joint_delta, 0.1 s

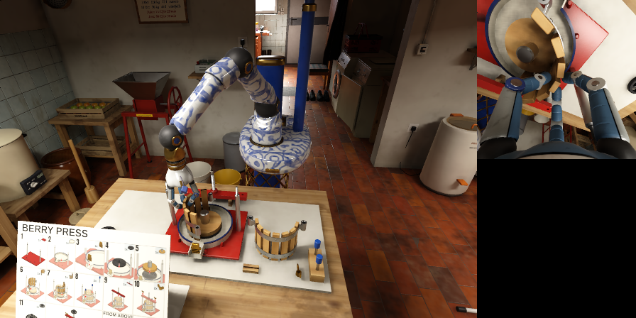R joints 17 42 -19 88 18 53 47, 513 -257 945, 1 2 -100, 0 -100 -2, 20, tips 0 -19 147, 16 10 146, -15 9 146. Torso joints 580. Base. Camera 1187 55 1545, -84 -14 -52, -15 99 -3

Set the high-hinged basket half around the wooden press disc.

R495482495496493521504510t500495500i505503501m494503501 B500500500
